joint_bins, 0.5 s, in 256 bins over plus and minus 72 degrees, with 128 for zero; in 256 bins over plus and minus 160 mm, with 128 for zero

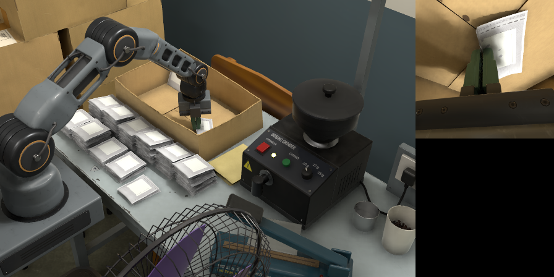R joints -5 57 77 -3 44 136, 616 38 32, 5 -3 -100, 77 -64 6, 2. Torso joints 470. Camera -265 -946 1060, 53 56 -64, 73 -68 1

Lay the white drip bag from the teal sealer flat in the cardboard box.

126 127 132 128 124 130 12 128
